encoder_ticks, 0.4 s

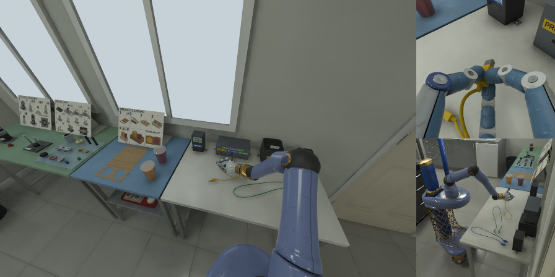R joints 11 56 19 101 -73 -42 148, 644 222 85, 49 77 -41, 53 -63 -57, 6, tips 0 -10 146, 7 4 141, -11 11 146. Torso joints 541. Base. Camera 25 169 778, 77 16 -62, 20 -98 0
2174,2690,2262,3197,1215,1575,3729,6,0,-10,146,7,4,141,-11,11,146,541,0,0,2048

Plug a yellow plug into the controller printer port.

2185,2720,2299,3205,1391,1575,3736,0,0,5,138,-1,-2,135,5,-6,135,541,0,0,2048
